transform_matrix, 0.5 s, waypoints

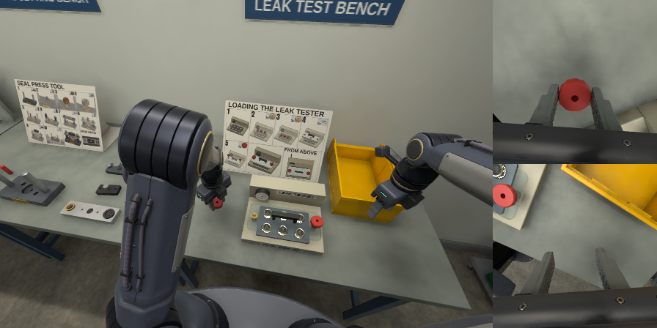R 400 -299 202, 1 -1 -100, 55 -84 1, 51. L 424 183 69, 0 0 -100, 84 -54 0, 39. Base. Camera 51 13 702, 67 12 -73, 17 -99 0
right matrix: 0.836 0.548 0.006 0.400 0.548 -0.836 -0.005 -0.299 0.002 0.007 -1.000 0.202; gripper: 0.051
left matrix: 0.540 0.842 -0.003 0.424 0.842 -0.540 -0.004 0.183 -0.005 -0.001 -1.000 0.069; gripper: 0.039
base: 0.000 0.000 0.000

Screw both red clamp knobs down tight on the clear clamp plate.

right matrix: 0.299 0.954 0.004 0.399 0.954 -0.299 -0.001 -0.269 0.001 0.004 -1.000 0.186; gripper: 0.054
left matrix: 0.156 0.988 -0.003 0.418 0.988 -0.156 -0.003 0.148 -0.003 -0.003 -1.000 0.086; gripper: 0.000
